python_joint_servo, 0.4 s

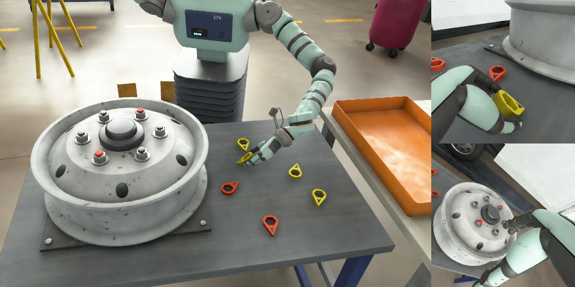R joints 148 66 -78 100 -117 119 -153, 455 -105 469, 0 0 -100, 100 0 0, 81, tips 13 -10 103, 18 89 104, 3 90 105. L joints 58 60 -47 72 130 -44 14, 649 228 34, -10 -72 -69, -99 14 0, 22, tips 13 -15 104, 12 -61 105, 5 -37 56. Torso joints 152. Base. Camera 1506 242 783, -77 -11 -63, -17 98 4
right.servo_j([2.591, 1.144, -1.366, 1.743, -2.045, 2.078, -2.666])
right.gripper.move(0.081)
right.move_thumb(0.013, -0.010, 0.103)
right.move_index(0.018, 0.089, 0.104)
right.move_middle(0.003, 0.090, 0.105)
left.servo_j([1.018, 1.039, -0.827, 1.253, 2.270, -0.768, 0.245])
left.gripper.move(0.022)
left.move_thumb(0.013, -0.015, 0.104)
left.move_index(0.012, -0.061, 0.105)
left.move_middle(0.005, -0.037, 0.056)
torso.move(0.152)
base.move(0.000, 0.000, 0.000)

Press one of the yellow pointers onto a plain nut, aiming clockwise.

left.servo_j([1.138, 1.107, -1.021, 1.358, 1.944, -0.678, 0.464])
left.gripper.move(0.012)
left.move_thumb(0.013, -0.022, 0.103)
left.move_index(0.013, -0.055, 0.104)
left.move_middle(0.005, -0.037, 0.055)
